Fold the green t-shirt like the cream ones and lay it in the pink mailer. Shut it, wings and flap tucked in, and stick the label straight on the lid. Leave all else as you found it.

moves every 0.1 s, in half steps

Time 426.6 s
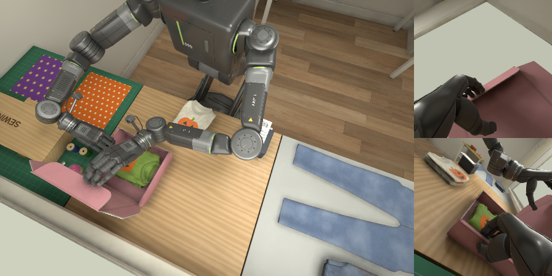C569 R397683313519597486589477461006t516539623i521560625m504560625r487559622l472559609e380642401 L419640272440534427522594526070t515496625i521413626m504410626r487412621l473410609e530638294

L503482505495500503500m500508500
L503478505495500503500i500498500
L503476505497500502500
L503476505498500504500m500505499
L503476505498500504500m500503499e499488498
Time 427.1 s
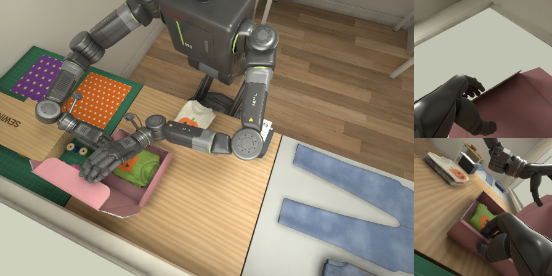C569 R397683313519597486589477461006t516539623i521560625m504560625r487559622l472559609e380642401 L419635273439529426519596523068t515496625i521411626m504415625r487410622l473410609e530638293

L503474505498500504500t500502500i500498500m500500499r500498500l500497499
L506472508497500502500m500497500
L508472512m500497500
L509468513t500504500i500496500m500494501r500496500l500497499
L511468517t500502500i500498500r500498500
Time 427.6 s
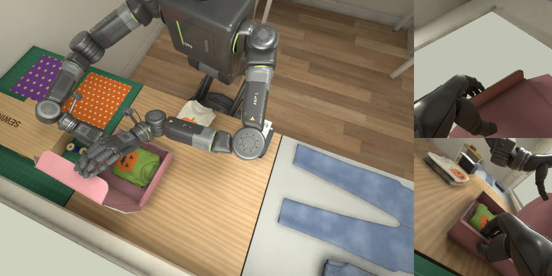C569 R397683313519597486589477461006t516539623i521560625m504560625r487559622l472559609e380642401 L420629275439527426518596521076t515499625i521407626m504409625r487407622l473406607e530635293

L523478528502500499500t500505500i500495500m500492500r500495500l500496498e511488495
L538486539503500498500t500502500i500498500m500496500r500498500e520492494
L547492546505500497500t500505500i500495500m500494500r500495500l499496498e526496495
L547494546r500496500l499495498e524500496
L533496531
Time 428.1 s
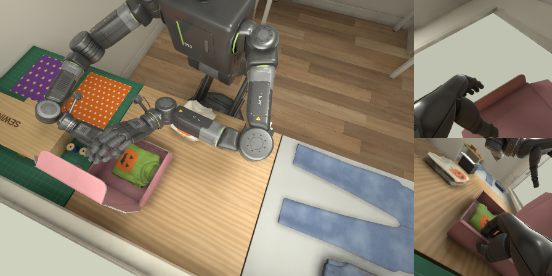C569 R397683313519597486589477461006t516539623i521560625m504560625r487559622l472559609e380642401 L429626285440530426519595524089t515505625i521401626m504401626r487401622l473403606e535633292

hold
L504498502
hold
hold
L516496499508500502500t500501500i500499500
Rt500508497i500494498 L528494498515500504500m500499500r500499500
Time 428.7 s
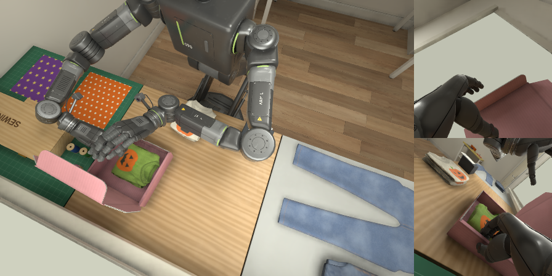C569 R397683313519597486589477461006t516539623i521560625m504560625r487559622l472559609e380642401 L431626285440531427519595525090t515506625i521401626m504401626r487400622l472400605e536633291

Rt500503499i500498499m500499500r500499500 L537494497520502508500
Rt500499500i500501500m500501500r500501500l500501500 L538494499520502508500t500501500l500499500
Rt500499500i500502500m500502500r500502500l500502500 L538496499520502508500
Rt500501500i500501500m500501500r500501500l500501500 L537494497520502508500i500499500m500499500r500499500
Rt499500500m500501500r500501500l500501500 L537494497518502509500l500498499e536496500
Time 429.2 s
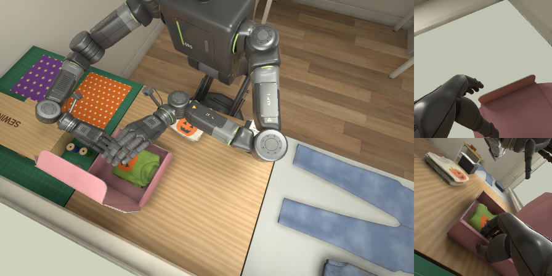C569 R397683313519597486589477461009t516538623i521562625m504562625r487561622l472560609e380642401 L440625285436540434513590542093t515507624i521399626m504400626r487399622l473401605e544635291

R501496502t500498500i500502500m500503500r500502500l500503500 L536494496520502508500
R499484503t499488500i500508500m500509500r500509500l501509500 L534496494524502511500
R498472504t500494500i500502500m500502500r500503500l500506500 L532498491529502512500
R497462502t500491501i500505500m500505500r500506500l500509500 L530500487530502513500
R498462504i500502500m500501500l500504500e493478500 L530498487532504512500
